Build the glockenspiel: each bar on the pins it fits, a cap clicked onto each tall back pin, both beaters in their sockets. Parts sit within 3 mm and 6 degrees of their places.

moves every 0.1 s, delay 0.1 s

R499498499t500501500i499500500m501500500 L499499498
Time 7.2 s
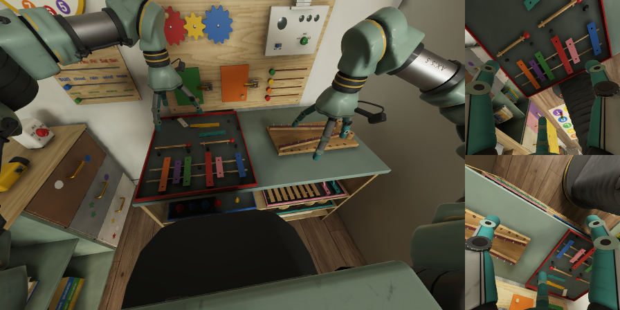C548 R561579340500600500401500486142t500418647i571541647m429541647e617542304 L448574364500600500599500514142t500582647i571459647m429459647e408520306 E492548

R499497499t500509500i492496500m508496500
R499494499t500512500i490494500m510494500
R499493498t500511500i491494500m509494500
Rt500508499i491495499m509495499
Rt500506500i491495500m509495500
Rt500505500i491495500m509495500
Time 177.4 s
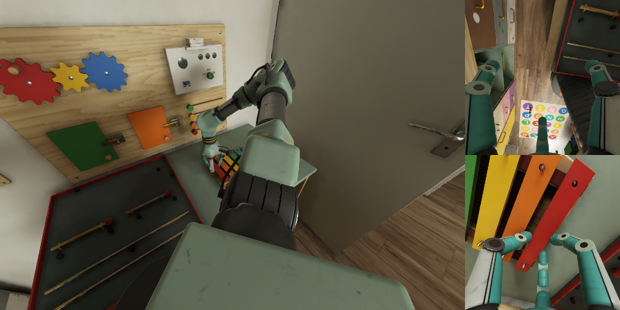C541 R473635383502600497417500444033t500471647i518512645m482512646e528535370 L356576238500600500526500597142t500582647i571459647m429459647e394522179 E425541

hold
Rt500496500
Rt500496500
Rt500495501
Rt500495501
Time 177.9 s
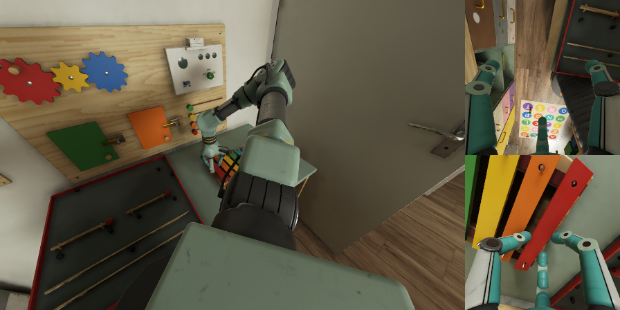C541 R473635383502600497417500444038t500470646i521513645m478513646e528535371 L356576238500600500526500597142t500582647i571459647m429459647e394522179 E425541

R501497500t500494501
R501490500
R501480500t500494502
R502468500t500494502
R501462498t500499501i502501500m498501500
R501464498t500505499i503502500m497502500
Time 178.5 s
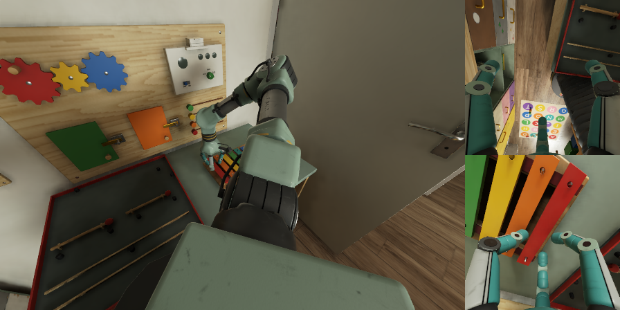C541 R473629383502600497417500444042t500464648i522513645m478513646e529529368 L356576238500600500526500597142t500582647i571459647m429459647e394522178 E425541

R500471498t500506499i503502501m496502500
R501482499i503501501
Ri502501501
hold
hold
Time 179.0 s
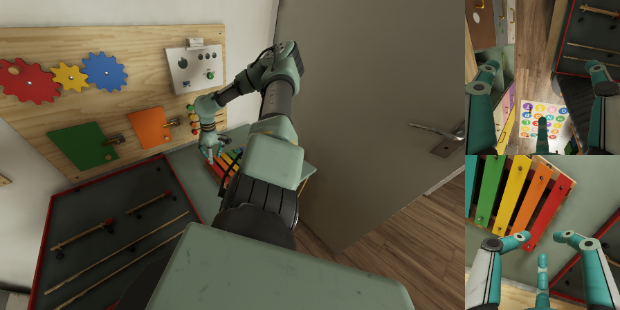C541 R473620383502600497417500444044t500469647i525515646m474515646e530524367 L356576238500600500526500597142t500582647i571459647m429459647e394522179 E425541

hold
R500499498
R499501495499499499500
R497504489498497498500e497514506
R495508482496495497500e498522508
R492512475494493497500e496534511
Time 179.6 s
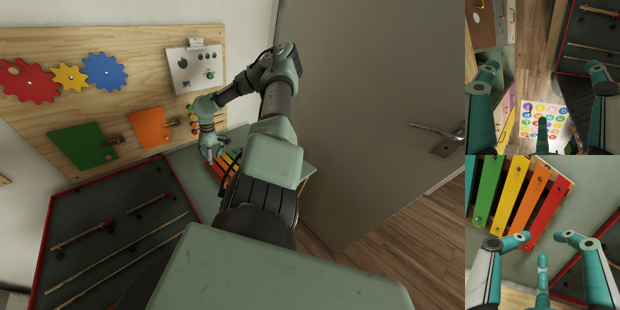C541 R473622381503600495419500442044t500469647i525515647m474515646e530527368 L356576238500600500526500597142t500582647i571459647m429459647e394522179 E425541

R490514469492490496500e495541512
R487515465492487495500e493549513
R485514463492485495500e489558513
R483514463494483496500e487565511
R481512465495482498500
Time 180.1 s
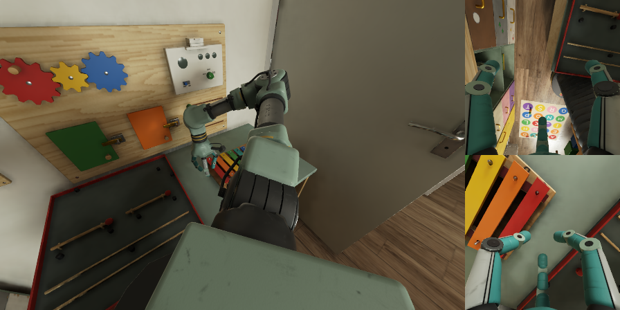C541 R467628367512598486430498428044t500469647i525515647m474515646e527546373 L356576238500600500526500597142t500582647i571459647m429459647e394522178 E425541

R479511468498481499500
R477508473500481501500e480571500
R474506477502481503500e476574495
R473504482503483505500e477571491
R473503486505485507500e477564488
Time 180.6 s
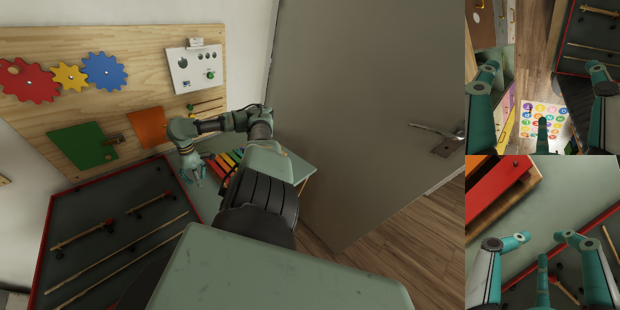C541 R457632356514598489452496412044t500470647i525515647m474515646e519574373 L356576238500600500526500597142t500582647i571459647m429459647e394522179 E425541

R474501490506487508500e476557486
R475500493506490508500e477550485
R477498495506492508500e479542485
R481498497505494507500e482534486
R485498497504496506500e486525489
